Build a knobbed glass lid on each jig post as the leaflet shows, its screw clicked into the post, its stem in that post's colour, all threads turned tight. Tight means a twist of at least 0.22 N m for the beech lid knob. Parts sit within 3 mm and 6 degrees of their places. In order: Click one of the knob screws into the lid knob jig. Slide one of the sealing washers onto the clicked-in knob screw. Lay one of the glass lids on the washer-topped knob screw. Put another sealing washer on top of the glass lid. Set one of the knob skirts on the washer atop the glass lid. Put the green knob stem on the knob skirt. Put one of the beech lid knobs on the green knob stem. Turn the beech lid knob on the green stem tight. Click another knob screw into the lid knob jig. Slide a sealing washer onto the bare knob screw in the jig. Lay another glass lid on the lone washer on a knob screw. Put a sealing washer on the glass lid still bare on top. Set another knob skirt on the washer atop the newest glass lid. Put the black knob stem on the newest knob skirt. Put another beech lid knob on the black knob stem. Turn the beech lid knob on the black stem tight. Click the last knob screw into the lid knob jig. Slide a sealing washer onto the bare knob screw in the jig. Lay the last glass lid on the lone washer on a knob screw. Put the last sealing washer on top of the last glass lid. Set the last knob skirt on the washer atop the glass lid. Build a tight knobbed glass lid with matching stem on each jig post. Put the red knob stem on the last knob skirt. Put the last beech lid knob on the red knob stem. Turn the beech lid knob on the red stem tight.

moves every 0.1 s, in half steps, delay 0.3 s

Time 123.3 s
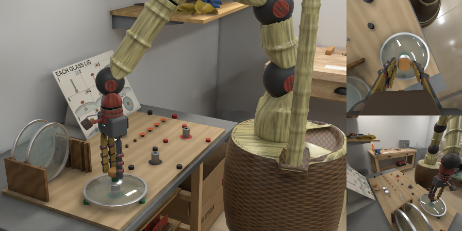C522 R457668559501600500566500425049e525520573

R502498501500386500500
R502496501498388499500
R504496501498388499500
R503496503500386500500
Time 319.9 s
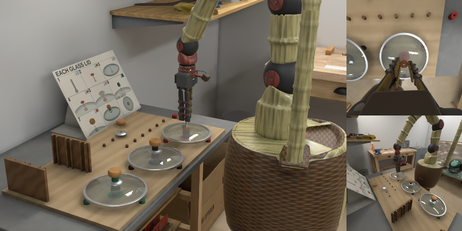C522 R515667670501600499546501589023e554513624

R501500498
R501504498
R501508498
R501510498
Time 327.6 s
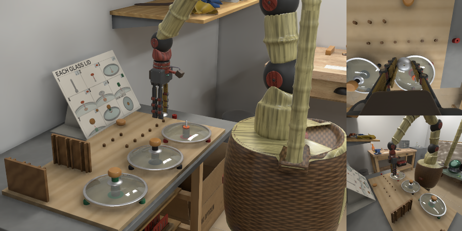C522 R493663671500600499546501589045e545515624

R550520497
R526524499
R509520499
R503510499
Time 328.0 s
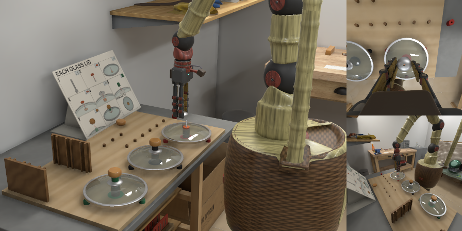C522 R511663670500600499546501589045e554511622

R501502496
hold
hold
R501500498
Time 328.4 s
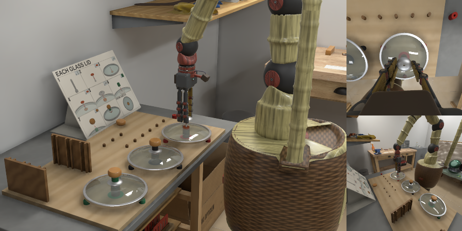C522 R514668670501600499546500589045e554513624

R501506498
R501508498
R503508499
hold
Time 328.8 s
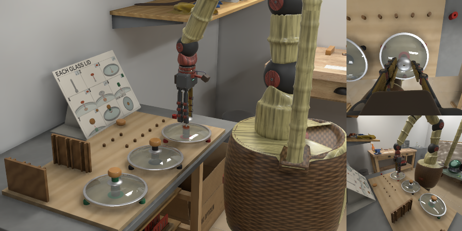C522 R514668670501600499546500589045e553514624

hold
R501496498
hold
R501498498
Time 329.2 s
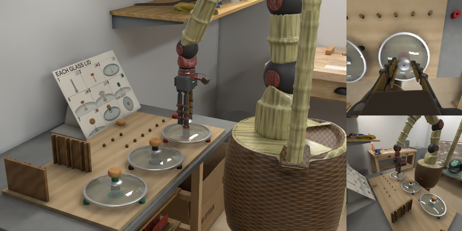C522 R514670670501600499546500589045e553514625

R501510498
R501522498
R501524498
R501516498499500502511
R503508497
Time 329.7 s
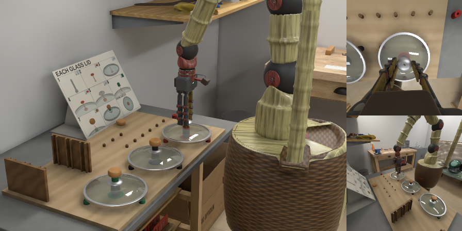C522 R514672670501600499546500589045e552515626

hold
hold
hold
hold
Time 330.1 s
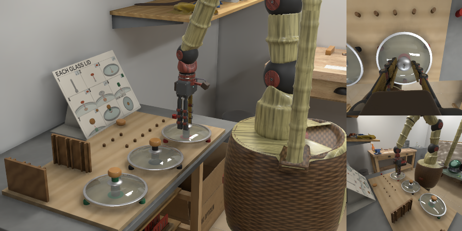C522 R514675670500600499546501589046e551517628

R501496498
hold
hold
R503480499
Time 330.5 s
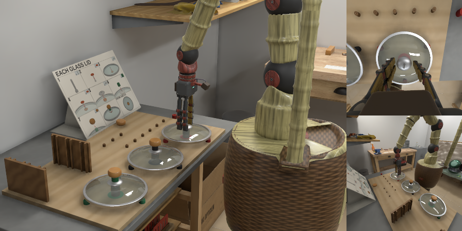C522 R514675670500600499546501589056e551517628

R500464504502500501477
R495452524
R491452548
R485462575
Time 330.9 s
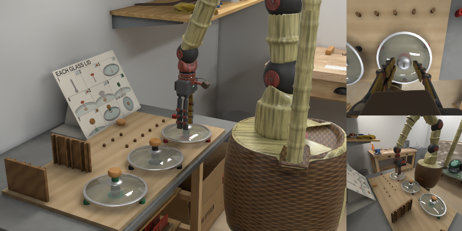C522 R514673670500600499546501589056e551517628

R483478592
R482492600
R481500602
R483508598
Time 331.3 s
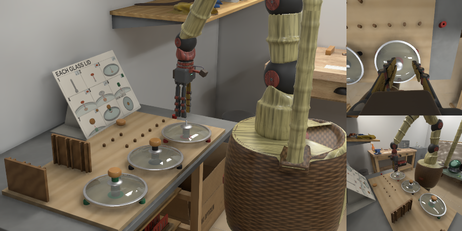C522 R512665682500600499546501589046e553515628

R483512596503500499500
R484520594
R482528594
R484536584
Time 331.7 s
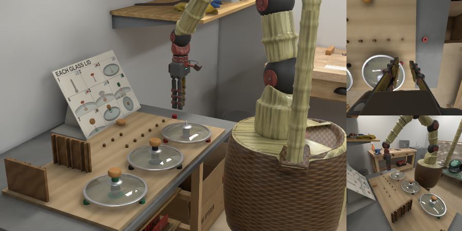C522 R508666704500600498546502589033e549522641

R487540570
R490542550
R493540530
R498532512
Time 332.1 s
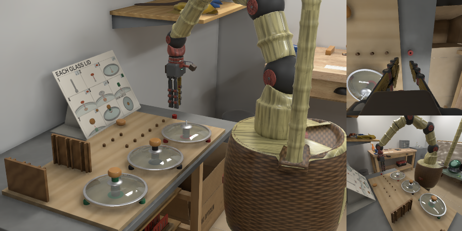C522 R504674723501600498546501589033e545533654

R501522503
R501510498
hold
hold
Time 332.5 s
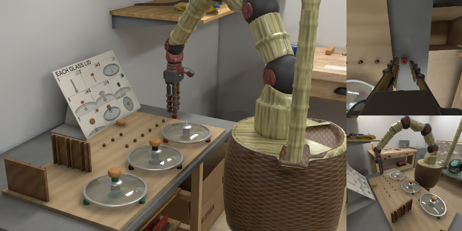C522 R503682729501600499546501589033e542542661

hold
R501510498
R501522498
R503526499
R501516498
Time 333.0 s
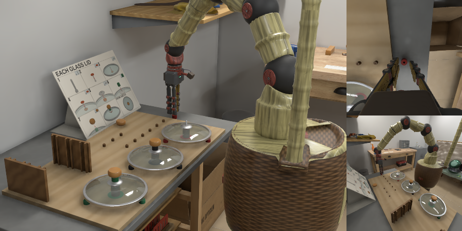C522 R503683729501600499546500589033e542543662

R501506496
R501498496
hold
R503496499500500500480
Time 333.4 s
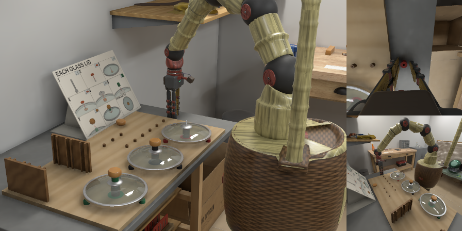C522 R503688729501600499546501589033e541547663

hold
hold
hold
hold
